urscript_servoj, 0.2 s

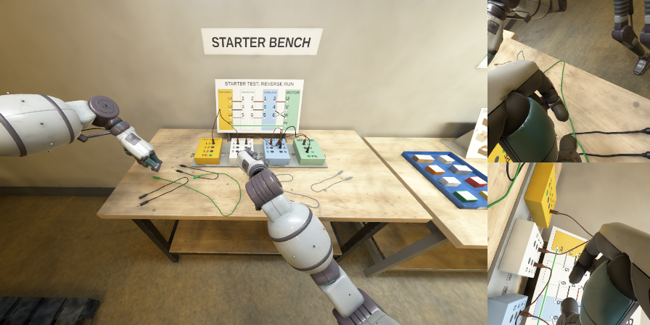R joints 35 16 -33 126 -18 -63 -37, 700 -61 174, 81 -48 -35, 54 84 10, 11, tips 24 36 133, 26 81 135, 9 54 92. L joints 115 63 -108 88 129 -75 -103, 660 382 145, 12 -1 -99, 42 90 4, 11, tips 24 -36 133, 26 -81 135, 9 -54 92. Torso joints 507. Base. Head 0 43. Camera 180 0 622, 73 0 -68, 0 -100 0
servoj([0.6133, 0.2706, -0.5823, 2.1946, -0.3085, -1.1049, -0.6505]) # right
rq_move(231) # right
set_thumb([0.024, 0.036, 0.133]) # right
set_index([0.026, 0.081, 0.135]) # right
set_middle([0.009, 0.054, 0.092]) # right
servoj([2.0040, 1.1060, -1.8838, 1.5382, 2.2571, -1.3046, -1.7910]) # left
rq_move(231) # left
set_thumb([0.024, -0.036, 0.133]) # left
set_index([0.026, -0.081, 0.135]) # left
set_middle([0.009, -0.054, 0.092]) # left
set_torso([0.507])
set_base([0.000, 0.000, 0.0000])
set_head([-0.0017, 0.7501])

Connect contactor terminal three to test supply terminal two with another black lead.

servoj([0.6270, 0.2054, -0.6765, 2.2052, -0.3842, -1.1929, -0.6327]) # right
servoj([1.9596, 1.0764, -1.8967, 1.4721, 2.2523, -1.3573, -1.8381]) # left
set_base([0.000, 0.000, 0.0004])
set_head([0.0000, 0.7499])
